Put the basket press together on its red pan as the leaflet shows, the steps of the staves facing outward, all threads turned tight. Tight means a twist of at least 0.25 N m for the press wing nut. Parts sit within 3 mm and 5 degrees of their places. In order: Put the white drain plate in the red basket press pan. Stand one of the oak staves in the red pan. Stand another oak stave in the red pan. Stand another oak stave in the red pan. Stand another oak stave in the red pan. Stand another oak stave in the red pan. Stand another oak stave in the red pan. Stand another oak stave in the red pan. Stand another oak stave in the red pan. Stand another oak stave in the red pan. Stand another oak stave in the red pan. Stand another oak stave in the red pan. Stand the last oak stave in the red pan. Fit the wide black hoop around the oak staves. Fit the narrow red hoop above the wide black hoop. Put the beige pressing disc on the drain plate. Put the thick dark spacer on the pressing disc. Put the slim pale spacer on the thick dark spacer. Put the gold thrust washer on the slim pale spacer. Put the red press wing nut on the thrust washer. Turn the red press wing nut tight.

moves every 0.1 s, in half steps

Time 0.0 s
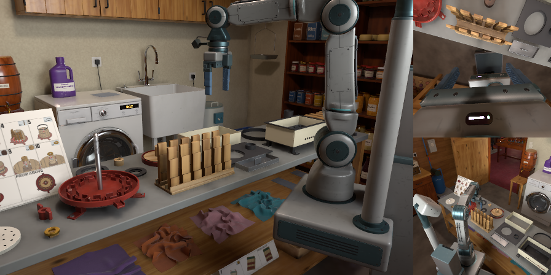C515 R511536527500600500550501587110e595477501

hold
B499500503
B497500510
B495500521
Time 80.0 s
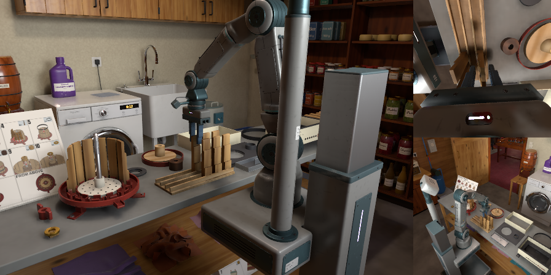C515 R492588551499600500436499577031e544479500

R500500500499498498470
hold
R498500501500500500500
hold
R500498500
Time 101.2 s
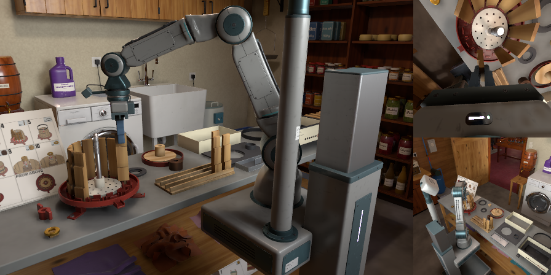C515 R434571493500600499474501597010e520485492

R421500421501514502500
R427504427498514501500
R445514446498510501500
R469528472
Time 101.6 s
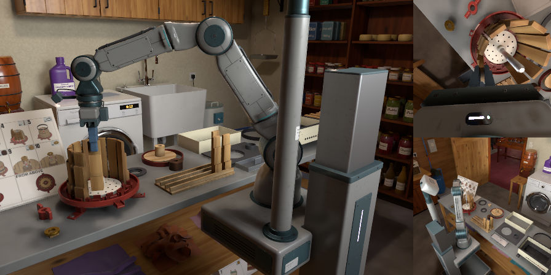C515 R420573479500600499483501598010e506492488

R489526490
R499514498
R500504500
R501500502500502500500
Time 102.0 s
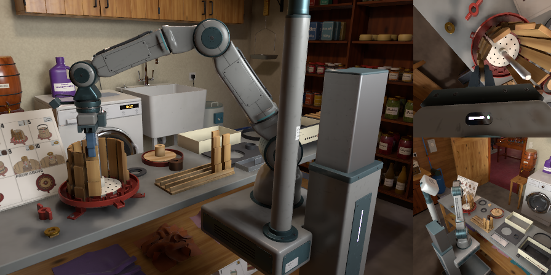C515 R420576478500600499483501598010e504493487

hold
R502500499500500500500
hold
R500500500
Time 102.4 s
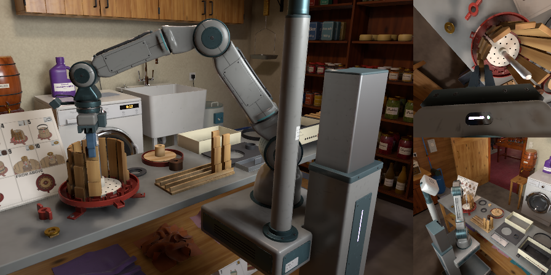C515 R420576478500600499483501599010e504493487

R501502502
R501506502
R501508502
R500510500
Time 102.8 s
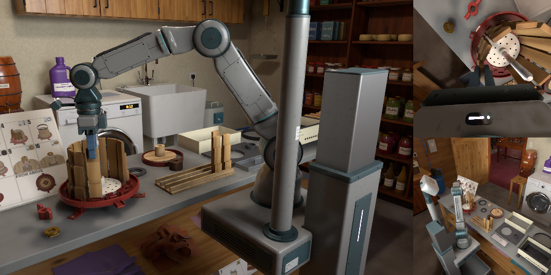C515 R420577479500600499483501599010e504493487

R500508500
R500508500
R502508499
R500510500
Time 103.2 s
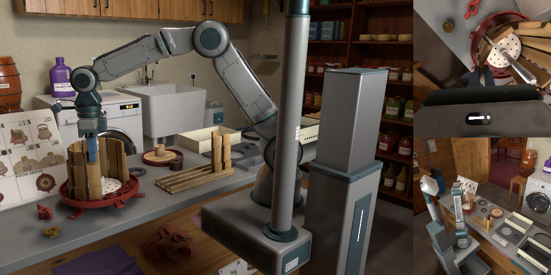C515 R420579478500600499483501599010e504494487

R501510502
R501508502
R501506502
R500504500
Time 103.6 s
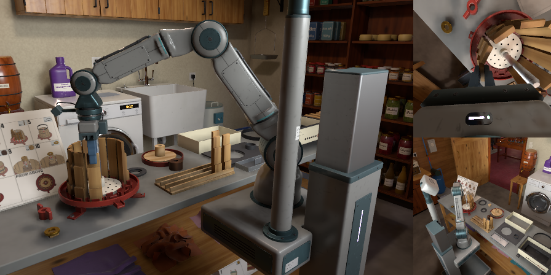C515 R420581479500600499483501599010e503494487

hold
R500502500
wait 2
R500502500500500500510
R500502500500500500507
hold
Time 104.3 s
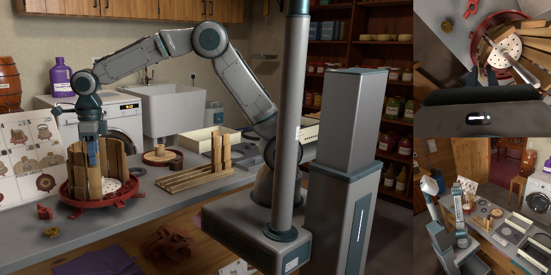C515 R420582479500600499483501599016e503494487

hold
R500494500
R500482500
R501460502
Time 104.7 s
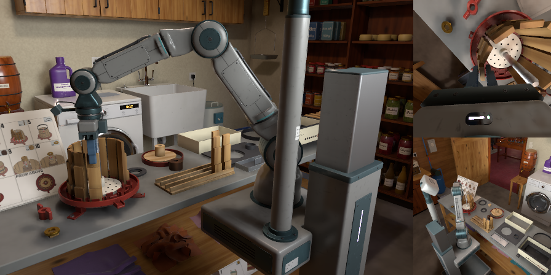C515 R420580479500600499483501599017e504494487

R504436502
R522430517500496500500
R551440539500490500500
R576460557500488500500
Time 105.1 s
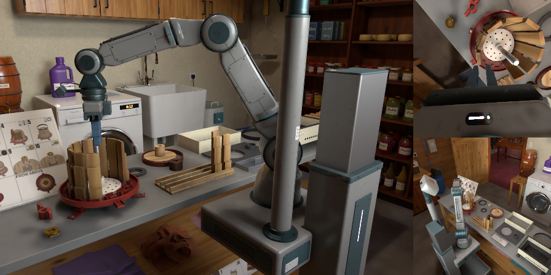C515 R423568481500600499481501598017e512489489

R590484565500486500500
R595502570500484500500
R596508571500484500500
R596508571499484498500
